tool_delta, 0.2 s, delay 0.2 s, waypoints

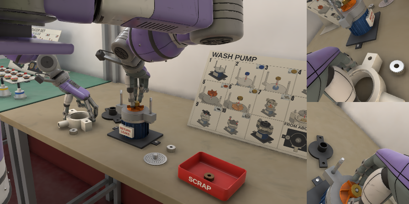R -53 289 824, -1 100 1, 26 -1 97, 34, tips 14 22 124, 24 71 125, 6 71 125, -10 40 64. L -261 390 913, 0 100 1, -100 0 2, 86, tips 15 3 125, 24 -100 126, 6 -96 125, -10 -40 65. Base. Camera 416, 1 33 94, 100 -3 0

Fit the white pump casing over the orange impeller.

R500500483500500500501t500499500i500500500m500501500r500500501 L500500486500500500481t501474501i499511503m500514499r500500495 B499501500
